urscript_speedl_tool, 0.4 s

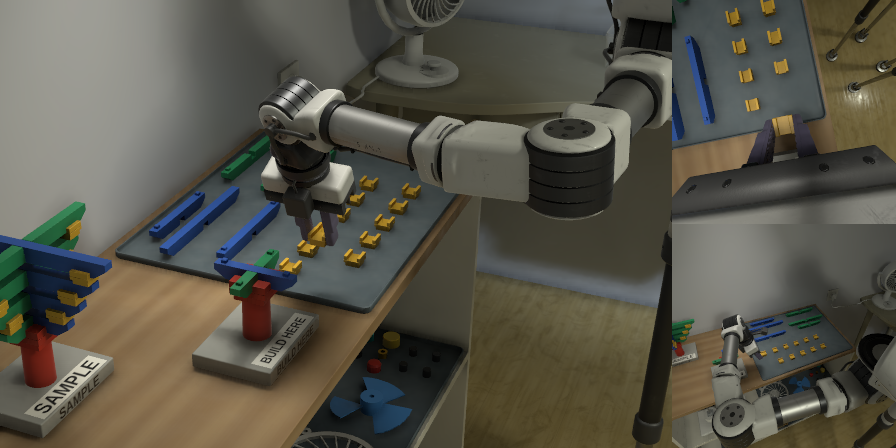R -19 708 1344, 14 93 35, 92 1 -39, 25. Base. Camera 814, 0 46 89, 100 -1 0

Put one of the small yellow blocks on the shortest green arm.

speedl(in_tool([-0.134, -0.038, -0.160, 0.00, 0.00, 0.00]), a=5)
rq_move(255)
set_base([0.000, 0.000, 0.000])
